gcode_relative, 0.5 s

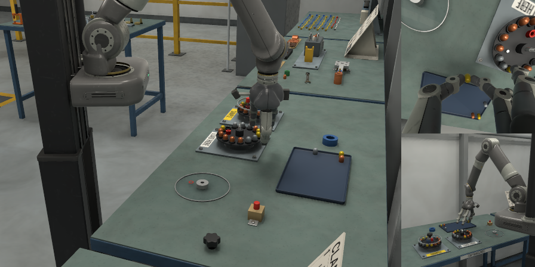R 529 -80 109, 1 5 -100, 8 100 5, 9, tips 0 -18 175, 30 100 175, 0 14 177, -30 99 175. Base. Camera 316 -1314 666, 1 91 -41, 100 -2 0

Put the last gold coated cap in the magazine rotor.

G91 G1 X-44.7 Y101.3 Z32.5 A-0.3 B-0.2 C14.2 S0.0
M100 (thumb) 0.0 -1.1 0.6
M100 (index) 0.0 -1.4 0.4
M100 (middle) 0.0 2.2 1.1
M100 (ring) 0.0 -1.1 0.5
